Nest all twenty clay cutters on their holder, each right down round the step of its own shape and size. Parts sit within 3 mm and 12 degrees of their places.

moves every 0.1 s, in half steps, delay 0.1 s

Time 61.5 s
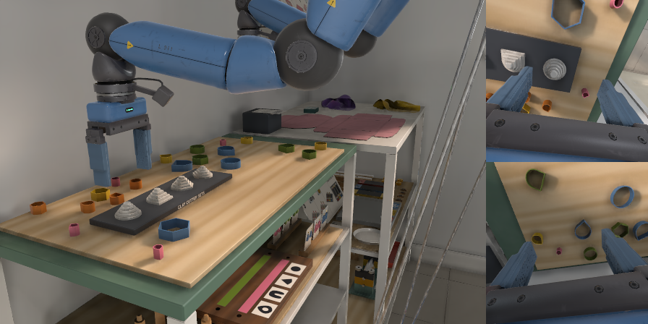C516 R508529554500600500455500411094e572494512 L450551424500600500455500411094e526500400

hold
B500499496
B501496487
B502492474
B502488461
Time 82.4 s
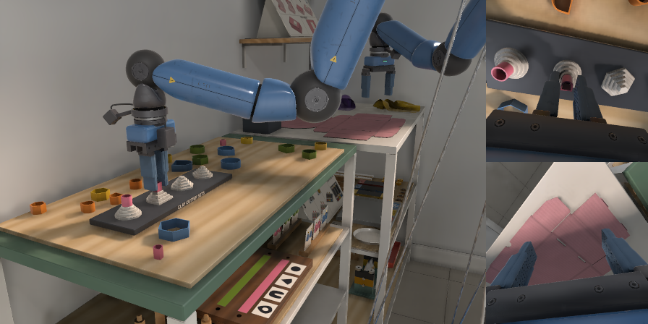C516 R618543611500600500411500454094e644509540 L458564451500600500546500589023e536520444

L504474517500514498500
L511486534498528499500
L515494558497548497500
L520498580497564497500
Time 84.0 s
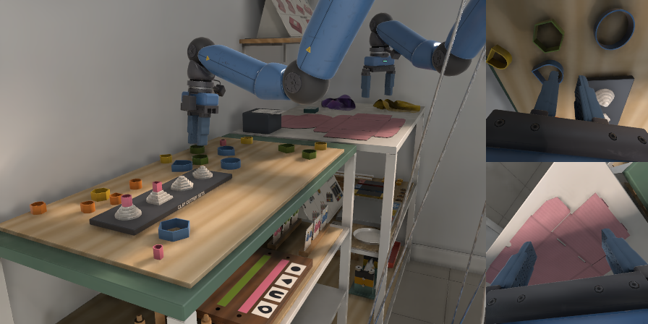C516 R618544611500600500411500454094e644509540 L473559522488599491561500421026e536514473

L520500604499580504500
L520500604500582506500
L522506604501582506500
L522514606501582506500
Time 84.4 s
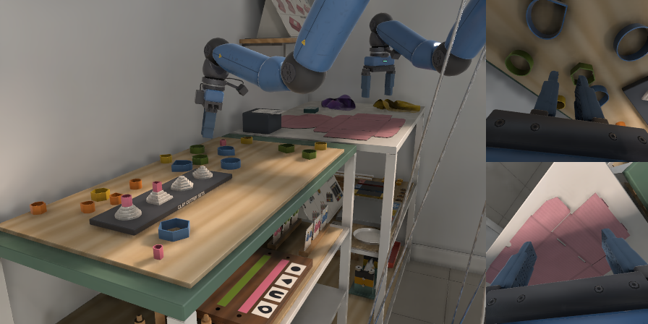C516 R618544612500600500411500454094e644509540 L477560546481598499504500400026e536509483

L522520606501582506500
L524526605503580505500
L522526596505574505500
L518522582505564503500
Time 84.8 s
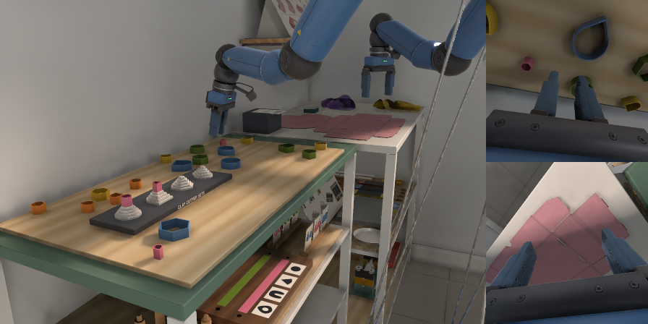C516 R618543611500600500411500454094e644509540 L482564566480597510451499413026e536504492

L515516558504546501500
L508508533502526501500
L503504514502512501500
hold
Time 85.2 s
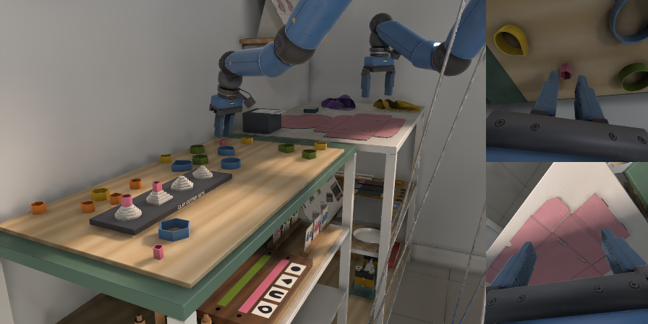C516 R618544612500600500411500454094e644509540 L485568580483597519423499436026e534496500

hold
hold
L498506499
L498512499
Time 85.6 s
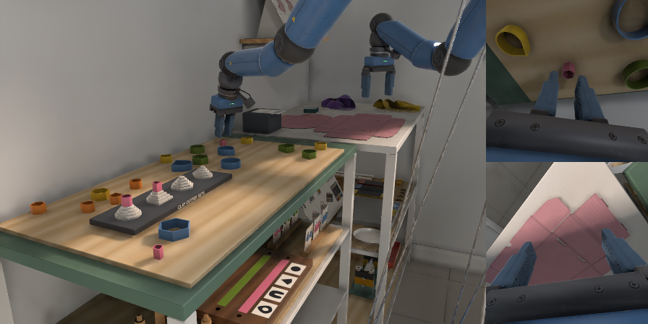C516 R618543611500600500411500454094e644509540 L485568580483596520423500437026e534496500

L500518500
L500522500
L500520500
L500514500500500500488
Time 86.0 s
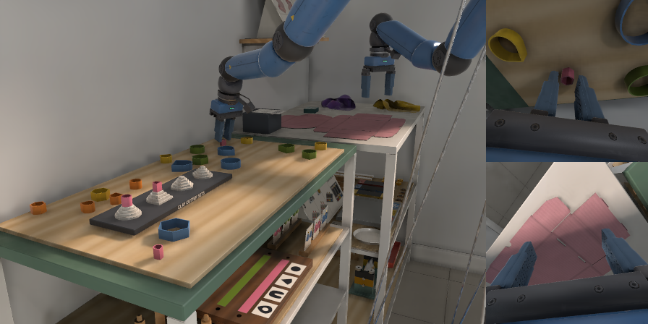C516 R618544612500600500411500454094e644509540 L485573580483597520423500437026e533494501

L500508498
hold
hold
hold
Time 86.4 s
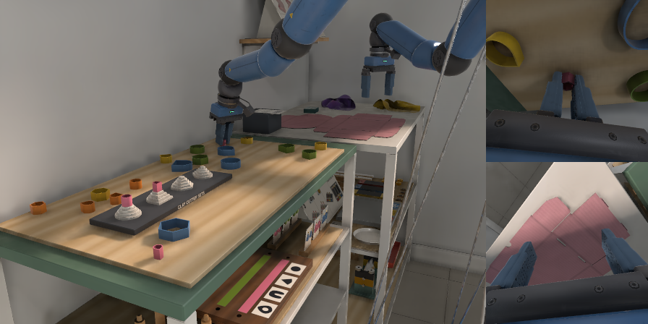C516 R618544611500600500411500454094e644509540 L485574580483597520423500437017e532494502

L500500500500500500496
hold
hold
L500490500500500500505
L500478498
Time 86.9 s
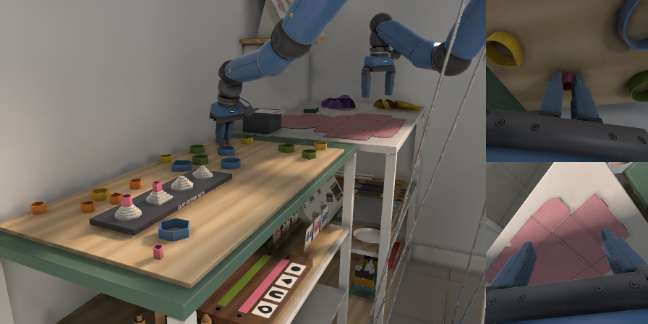C516 R618544612500600500411500454094e644509540 L485574580484597520423500437017e533494501

L500458492500498500500
L497442480
L493448454500496500500
L488462427500492500500
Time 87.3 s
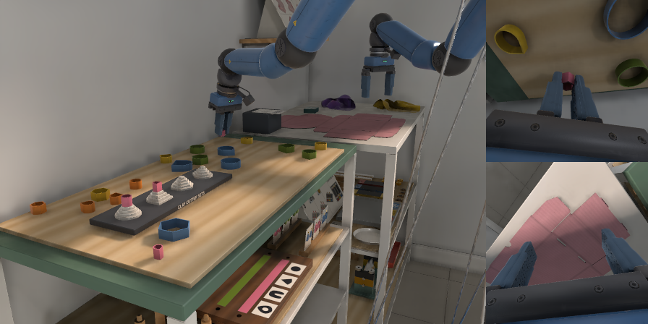C516 R618544612500600500411500454094e644509540 L484563575483596520424500435017e535502495

L483480397500488500500
L480494379498488500500
L480502371498488499500
L478502371500486498500
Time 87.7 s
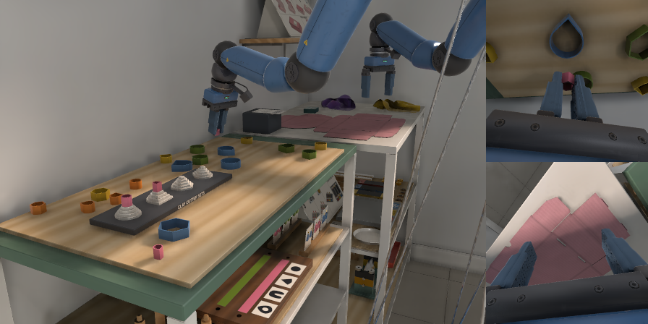C516 R618543611500600500411500454094e644509540 L480561550482597518430500429017e540514477

L478500369500486500500
L478500369498486500500
L480502371498486500500
L480502371498486500500
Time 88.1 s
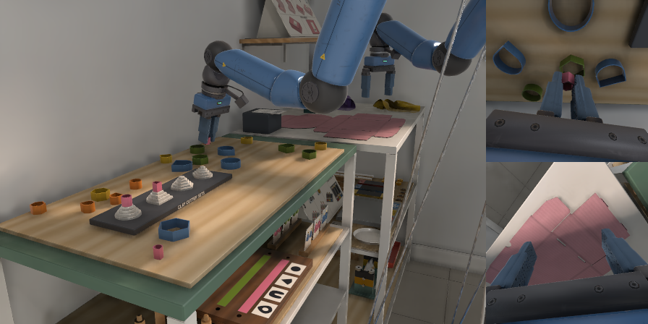C516 R618543611500600500411500454094e644509540 L476561522480597517438500422017e546521460

L478502369498486500500
L478504369500486500500
L478504371500486500500
L478504371498486500500
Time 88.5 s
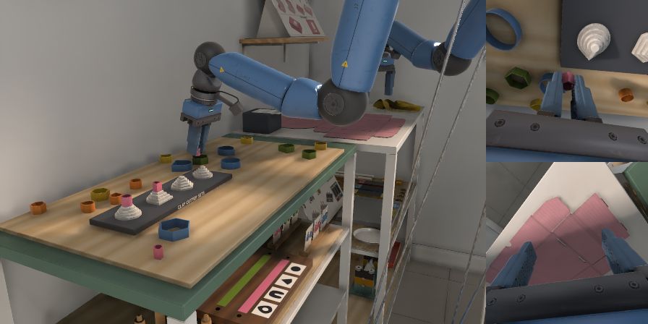C516 R618543611500600500411500454094e644509540 L471561494478596515446501416017e553524449

L481504383498488500500
L483504399498490500500
L486502427498492500500
L493502456
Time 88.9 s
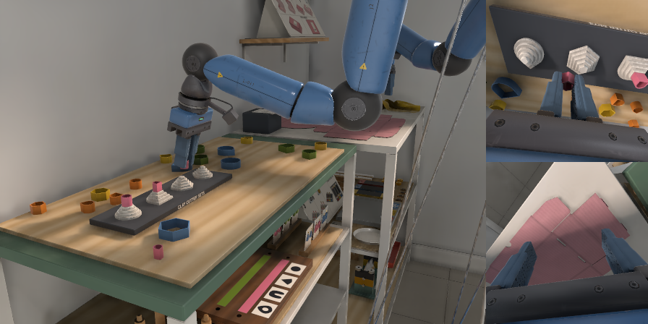C516 R618543611500600500411500454094e644509540 L468562473477597513453500412017e556525445

L497502480
hold
hold
hold
L498502500
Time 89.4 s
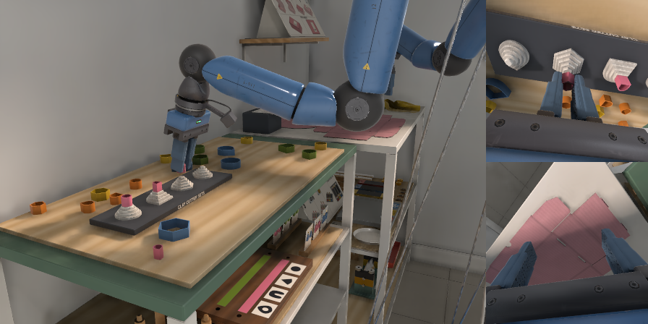C516 R618544612500600500411500454094e644509540 L467562470477597512453500412017e556525444

L499508502
L499514502
L500516500
L500512500
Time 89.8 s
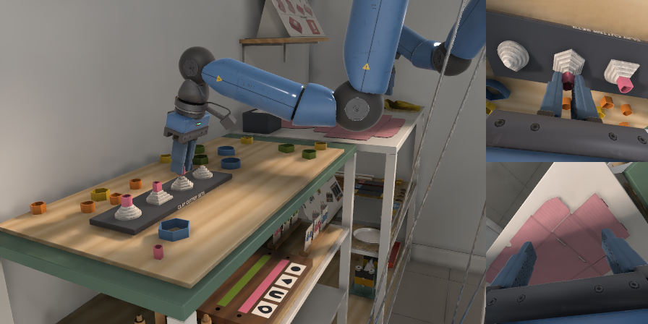C516 R618543611500600500411500454094e644509540 L467564470477597512453500412017e556525444

L502508500500500500510
L502504500500500500509
L500502500
hold
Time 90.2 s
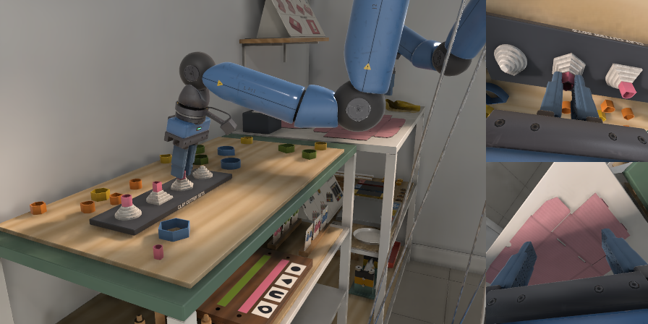C516 R618544611500600500411500454094e644509540 L467566470477597512453500412017e557525444

hold
hold
hold
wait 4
L500492498
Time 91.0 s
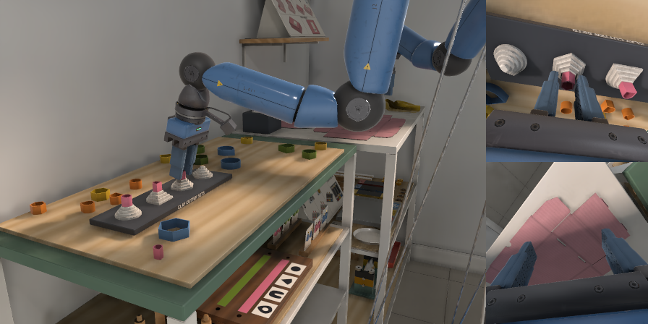C516 R618543611500600500411500454094e644509540 L467566470477597512453500412026e557525444

L500484498
L500474500
L501468496
L501476477500500498500
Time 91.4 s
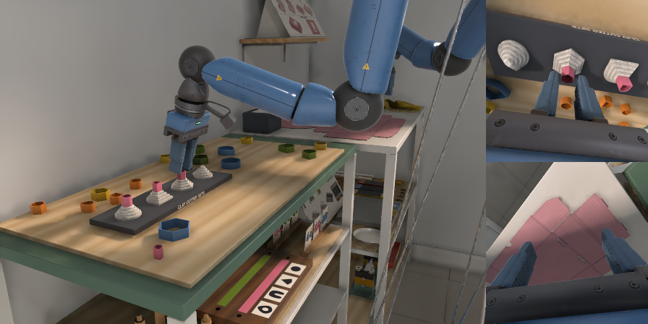C516 R618544611500600500411500454094e644509540 L467561470477597512453500412026e556525444

L501488456499500494500
L501496428496502493500
L500500401494502491500
L502502384493502489500
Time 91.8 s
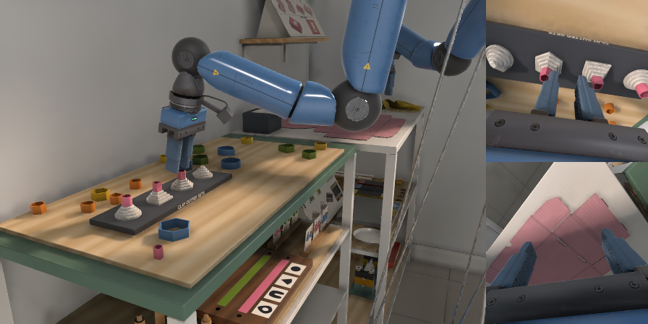C516 R618544612500600500411500454094e644509540 L467559458481598510452500412026e555525443

L502504376493502489500
L502510374493502489500
L502516376493502487500
L502524376493502487500
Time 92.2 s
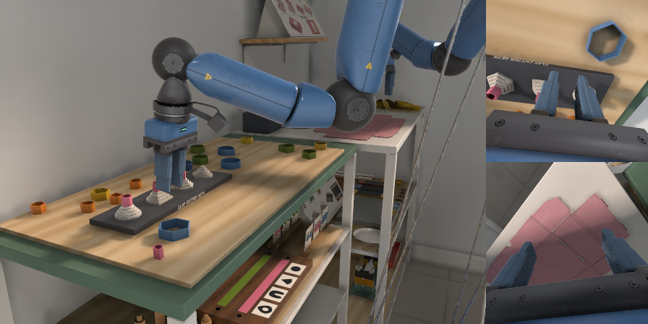C516 R618543611500600500411500454094e644509540 L468561428491599506450501413026e549524438

L500530376491504490500
L501530386491504490500
L502526401494502491500
L501518430495500495500
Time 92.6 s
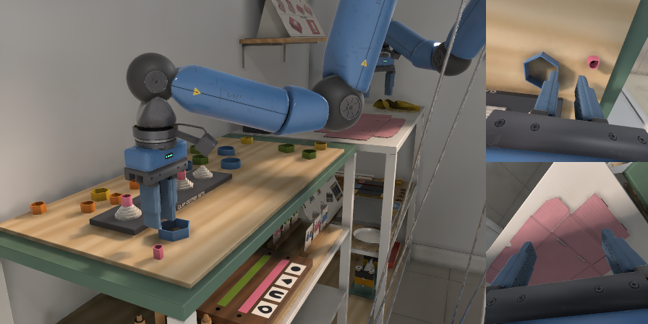C516 R618543611500600500411500454094e644509540 L468567406498600502449501414026e544522433

L501512456495500497500
L501506481
L499500496
hold
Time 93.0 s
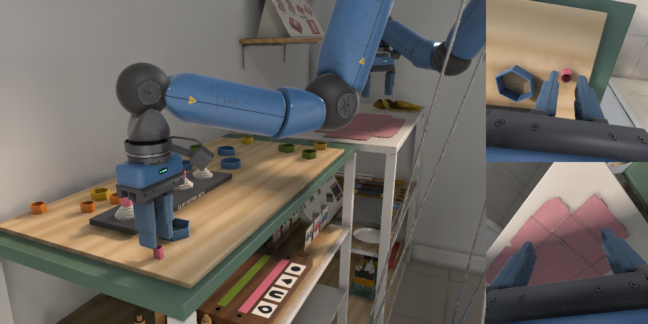C516 R618543611500600500411500454094e644509540 L468569397500600500448500414026e541521430

hold
L502506500
L502512500
L502518501
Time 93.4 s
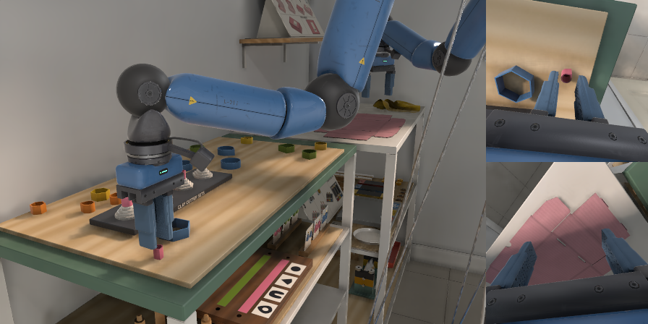C516 R618543611500600500411500454094e644509540 L468571397500600500448500414026e541521430

L500524502
L500522500500502500500
L500514500500502500486
L500508498500500500500
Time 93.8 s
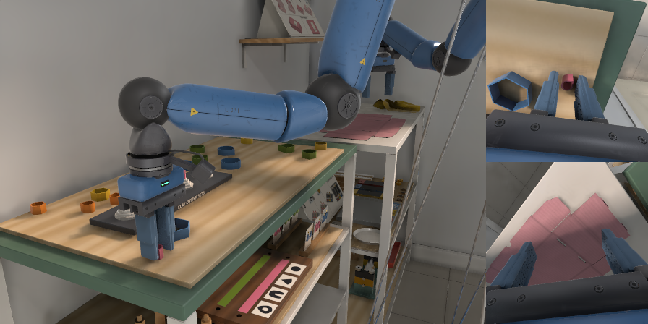C516 R618544611500600500411500454094e644509540 L469575398500600500448500415026e542521430

hold
L500500500
hold
hold
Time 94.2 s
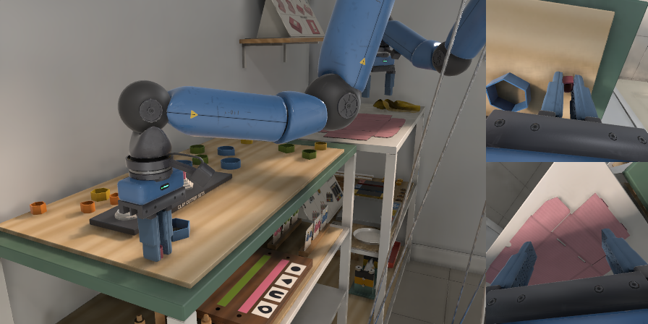C516 R618543611500600500411500454094e644509540 L468575398500600500448500415015e541521430

hold
L500500500500500500496
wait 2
L500488500500500500505
L500474500
L501456506500504500500
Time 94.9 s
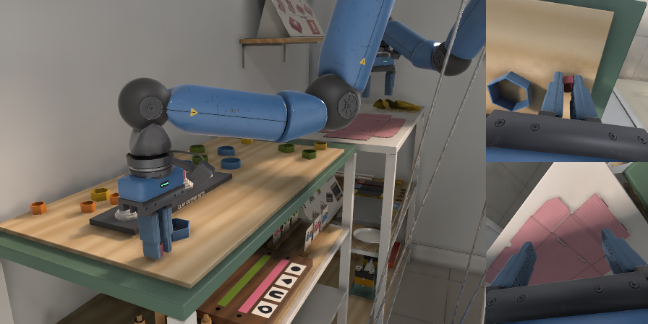C516 R618543611500600500411500454094e644509540 L468573398500600500448500415015e541521430

L502440516500512500500
L505442538500530500500
L507456560500548498500
L508476582500564498500
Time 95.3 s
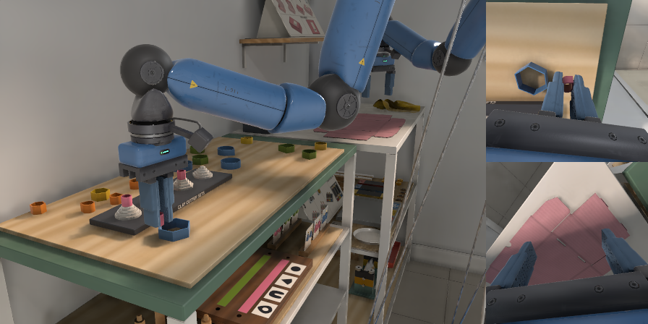C516 R618543611500600500411500454094e644509540 L469561406500600499431499428015e542522433

L510492598502576500500
L512498604502580500500
L512500606502580500500
L512500606502582500500
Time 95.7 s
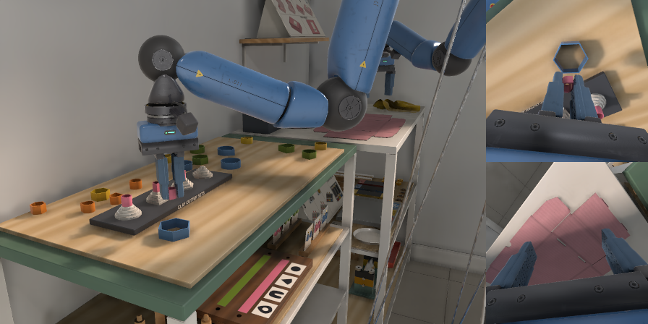C516 R618544612500600500411500454094e644509540 L472560428500600500402500480015e548523439

L512500604500582500500
L512500604500582500500
L510500605502582500500
L510500605502580500500
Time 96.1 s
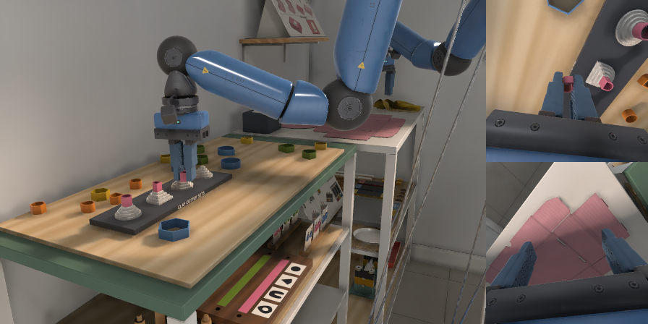C516 R618543611500600500411500454094e644509540 L474560449500600499406500534015e550524443

L510502607502580500500
L510502607502582500500
L509504603502580500500
L509506595502574500500
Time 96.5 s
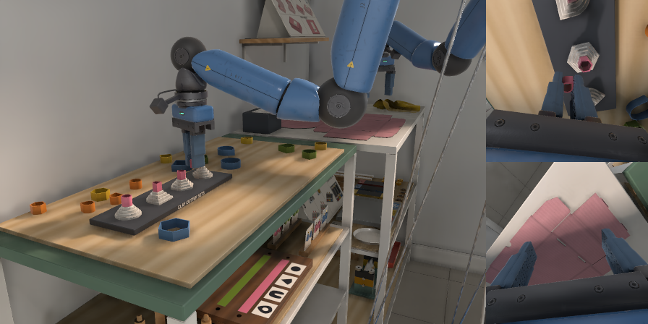C516 R618543611500600500411500454094e644509540 L476561475500600499450501587015e549523448

L508506582502564500500
L506506558502544500500
L502508534502526500500
L500504515502512501500
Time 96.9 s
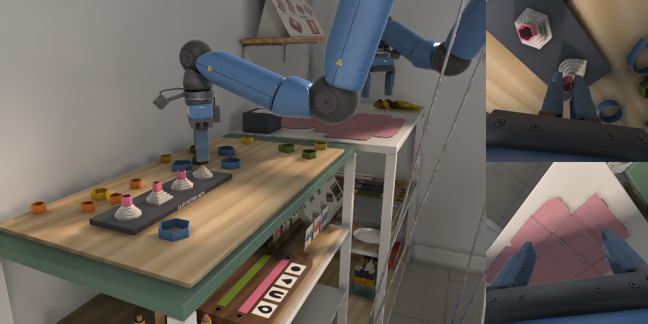C516 R618544612500600500411500454094e644509540 L478562489500600500484500599015e546523452

L501502504500504502500
hold
hold
hold
L500504498
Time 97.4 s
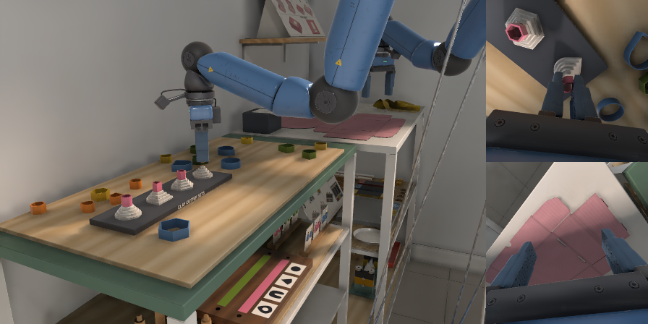C516 R618543611500600500411500454094e644509540 L478563489500600500486500599015e547523452

L500508498
L500514500
L500516500
L500514500
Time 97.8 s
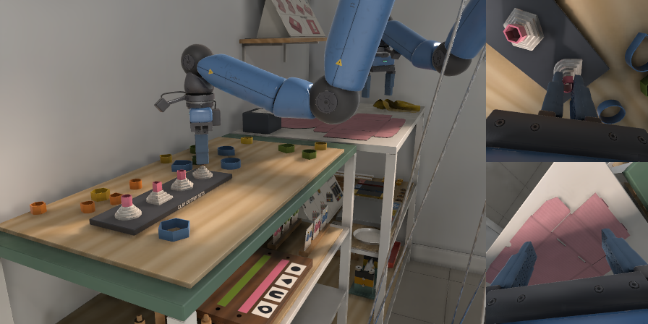C516 R618543611500600500411500454094e644509540 L478565489500600500486500599015e547523452

L500510500500500500510
L500504500500500500508
hold
hold
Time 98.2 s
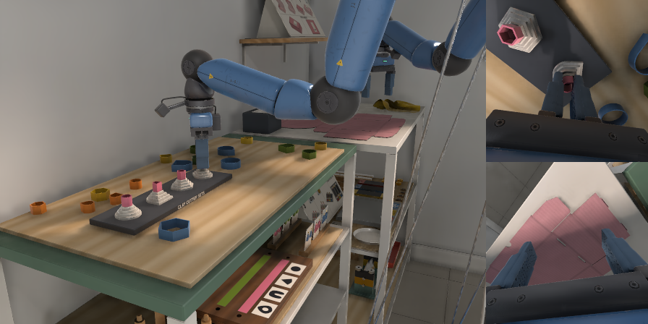C516 R618544611500600500411500454094e644509540 L478567489500600500486500599015e547523452

hold
hold
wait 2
L502492500
L502484500
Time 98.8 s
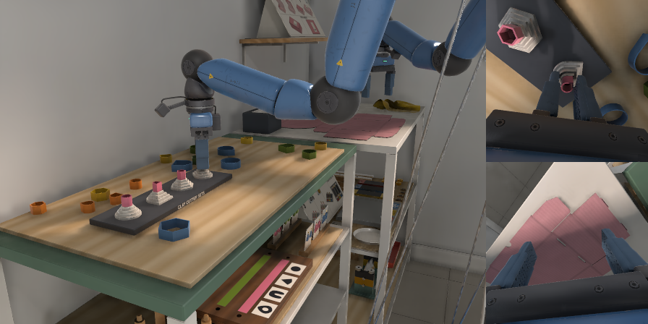C516 R618544611500600500411500454094e644509540 L478567489500600500486500599023e547523452

L500474498
L496470499500496500514
L481478497500488500500
L463490491500476498500
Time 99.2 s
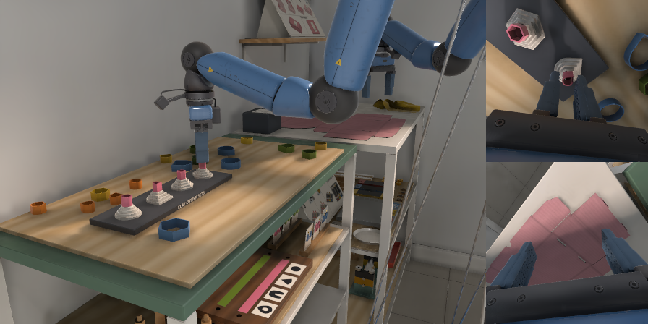C516 R618543611500600500411500454094e644509540 L477561489499600500484500599023e545522453

L436504485500460498500
L415514482500448500500
L402522479500438502500
L397526476500434502500
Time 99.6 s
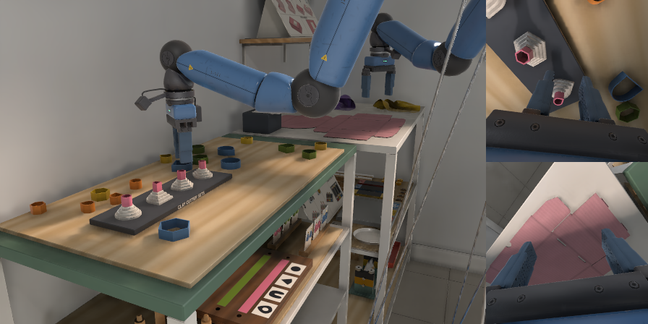C516 R618544612500600500411500454094e644509540 L462563486500600500453500588037e532518455

L404526479500440500500
L417522481500448500500
L441516488500462502500
L463508493500476502500
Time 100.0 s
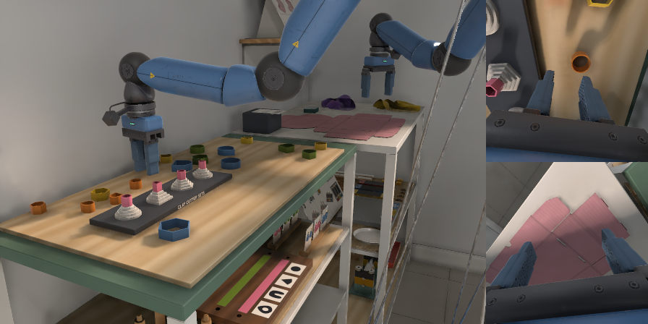C516 R618543611500600500411500454094e644509540 L444568481501600500422501563037e519511457

L484502496
L496500499499498502500
hold
hold
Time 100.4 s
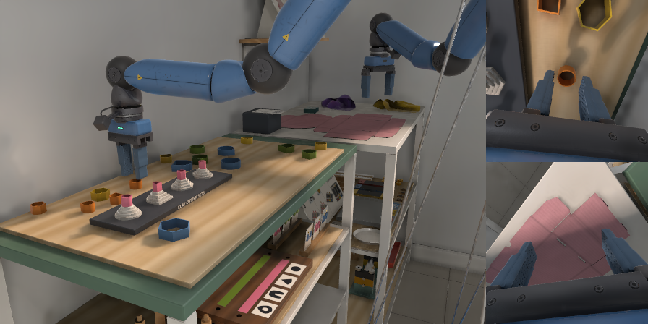C516 R618544611500600500411500454094e644509540 L439569480500600500416500554037e515508457

L502504500
L502512500
L502520500
L502524500
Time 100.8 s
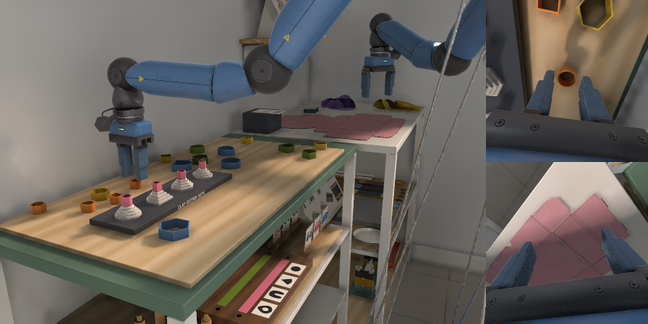C516 R618544611500600500411500454094e644509540 L439571480500600500416500554037e516508457

L500520500
L500514500500500500487
L500506498
L500504498
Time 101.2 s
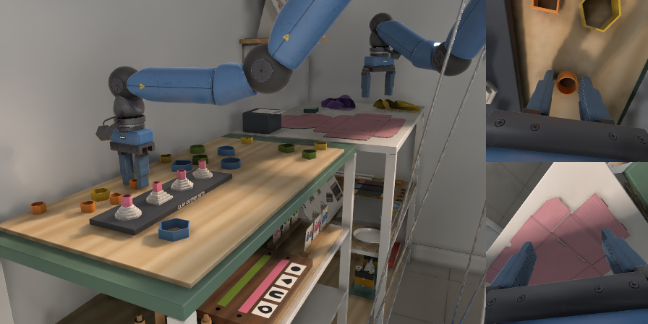C516 R618543611500600500411500454094e644509540 L439575480500600500416500554037e515508457

hold
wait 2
L500500500500500500495
hold
hold
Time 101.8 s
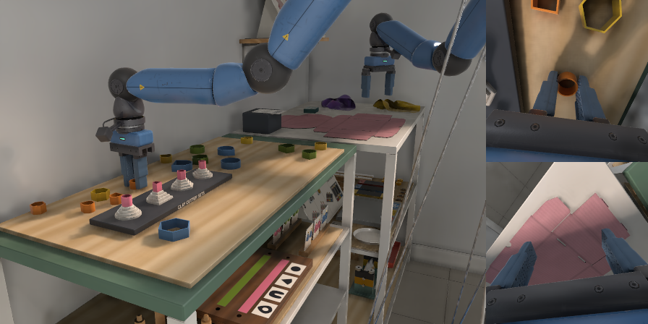C516 R618544611500600500411500454094e644509540 L439575480500600500416500554028e515508457

L502490500
L502476500
L502454493500496500500
L502438483500492500500
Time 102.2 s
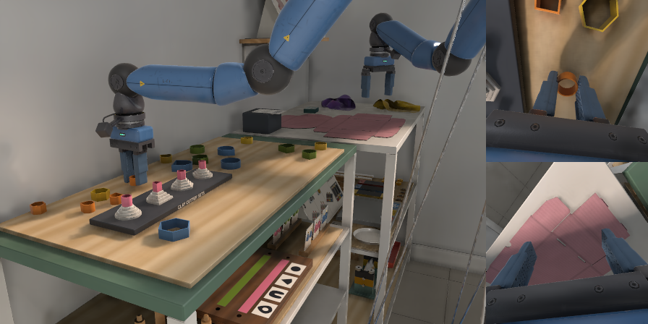C516 R618544612500600500411500454094e644509540 L439570480500600500415500553028e516509457

L506440459500480500500
L512454433500466498500
L518476407501456498500
L519492392500448500500
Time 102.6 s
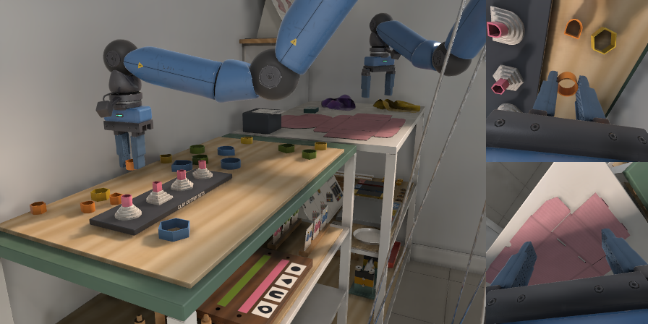C516 R618544612500600500411500454094e644509540 L442560466500600500405500532028e520512451

L521502386500444500500
L521504386500444498500
L519504396500448498500
L515502412498456500500
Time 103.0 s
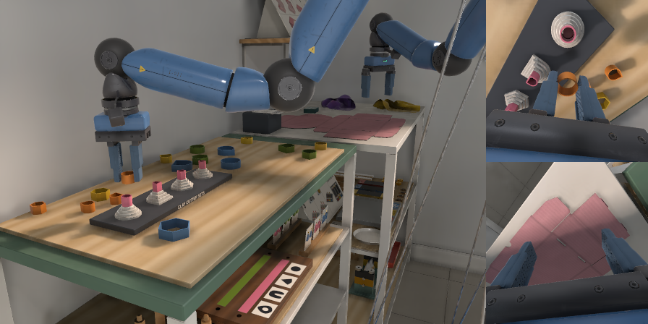C516 R618543611500600500411500454094e644509540 L446560442500600501400500491028e525515442

L511502437498468500500
L507500463498480500500
L504500483
L501500496500498500500
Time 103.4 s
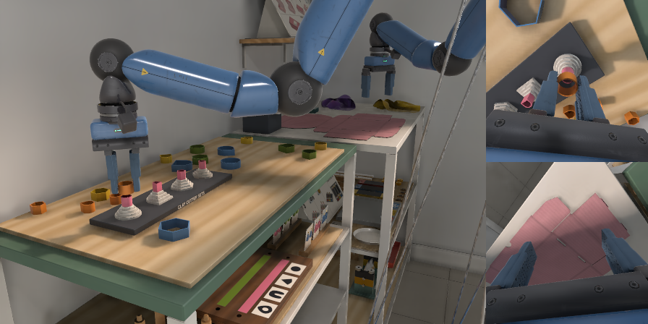C516 R618543611500600500411500454094e644509540 L448561432500600500403500474028e527516438

hold
hold
L498502500
L498508500
L500520500
